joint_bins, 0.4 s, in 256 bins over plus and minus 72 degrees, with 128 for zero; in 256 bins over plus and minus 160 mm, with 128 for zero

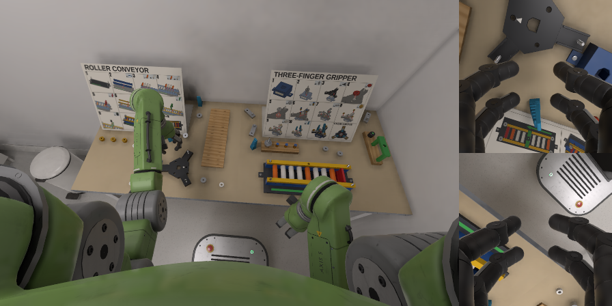R joints -7 -64 50 128 117 151 -10, 216 -180 161, 0 0 -100, -70 72 0, 26, tips 18 -21 146, 18 21 147, -18 21 146, -18 -21 146. L joints 11 -19 69 54 48 -132 -30, 476 279 119, 0 1 -100, -40 92 1, 33, tips 19 25 147, 18 -24 147, -18 -24 147, -18 24 147. Torso joints 761. Base. Camera 95 5 809, 47 4 -88, 8 -100 0

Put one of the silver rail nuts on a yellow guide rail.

128 128 128 128 128 128 128 52 128 128 128 128 128 128 128 128 128 128 128 128 125 136 130 112 121 139 183 67 128 128 128 128 128 128 128 128 128 128 128 128 128 128 128 128
